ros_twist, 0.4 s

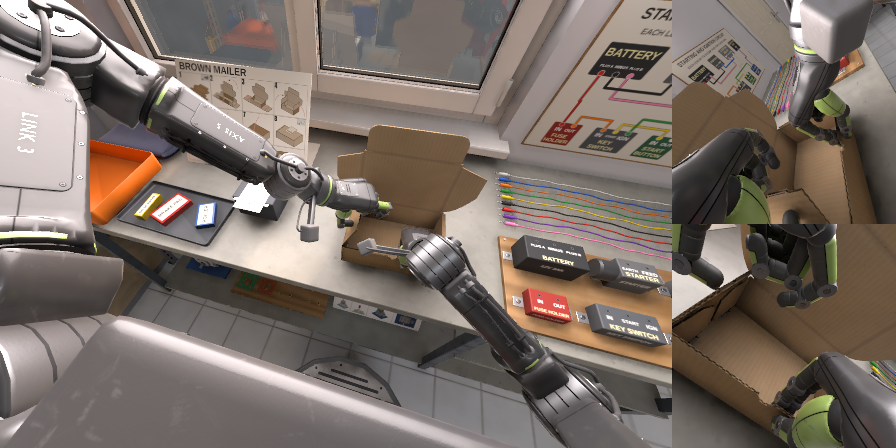R 402 -53 60, -1 -1 -100, 100 5 -1, 0, tips 14 39 124, 22 51 126, 5 52 125, -10 43 56, -22 42 51. L 440 52 126, 20 -18 -96, -39 89 -25, 30, tips 16 -16 107, 16 -78 108, 6 -44 74, -10 -40 66, -21 -39 59. Base. Head 16 54. Camera 93 19 595, 56 16 -81, 28 -96 0

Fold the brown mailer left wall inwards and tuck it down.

right_twist: {linear: {x: 0.000, y: 0.002, z: 0.000}, angular: {x: 0.00, y: 0.00, z: 0.00}}
right_gripper: {position: 0.000}
right_thumb: {thumb_x: 0.000, thumb_y: 0.000, thumb_z: 0.000}
right_index: {index_x: 0.000, index_y: 0.000, index_z: 0.000}
right_middle: {middle_x: 0.000, middle_y: 0.000, middle_z: 0.000}
right_ring: {ring_x: 0.000, ring_y: 0.000, ring_z: 0.000}
right_little: {little_x: 0.000, little_y: 0.000, little_z: 0.000}
left_twist: {linear: {x: -0.001, y: 0.184, z: -0.029}, angular: {x: -0.21, y: 0.19, z: 0.15}}
left_gripper: {position: 0.029}
left_thumb: {thumb_x: 0.000, thumb_y: 0.000, thumb_z: 0.000}
left_index: {index_x: 0.000, index_y: 0.000, index_z: 0.000}
left_middle: {middle_x: 0.000, middle_y: 0.000, middle_z: 0.000}
left_ring: {ring_x: 0.000, ring_y: 0.000, ring_z: 0.000}
left_little: {little_x: 0.000, little_y: 0.000, little_z: 0.000}
cmd_vel: {linear: {x: 0.000, y: 0.000}, angular: {z: 0.000}}
head: {pan: 0.00, tilt: 0.00}
